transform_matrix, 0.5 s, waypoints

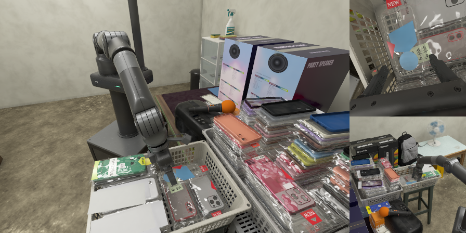R 483 675 222, -15 16 -98, 71 71 1, 93. Camera 840 898 715, -74 -40 -53, -46 89 -3
matrix: -0.690 0.709 -0.147 0.483 0.690 0.706 0.161 0.675 0.218 0.009 -0.976 0.222; gripper: 0.093

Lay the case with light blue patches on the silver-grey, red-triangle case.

matrix: -0.690 0.709 -0.147 0.483 0.690 0.706 0.161 0.675 0.218 0.009 -0.976 0.199; gripper: 0.077
